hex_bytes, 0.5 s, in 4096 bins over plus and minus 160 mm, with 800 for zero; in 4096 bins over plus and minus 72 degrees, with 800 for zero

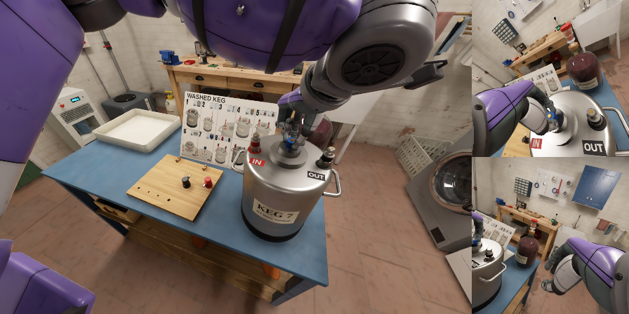R 405 130 138, -25 93 27, 21 -21 95, 20, tips 15 29 125, 24 64 125, 6 64 125, -10 40 66. L 127 210 279, 0 100 0, 11 0 -99, 13, tips 16 -36 124, 24 -64 125, 6 -65 125, -10 -41 63. Base. Head 18 43. Camera 522, 0 68 74, 100 0 0

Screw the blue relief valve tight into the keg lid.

800800800800800800CAC8008008008008008008008008008008008007F18027FC7FF7FAE0CFFA80381D80A8047F97FE8018048008007F97C2800800800800800
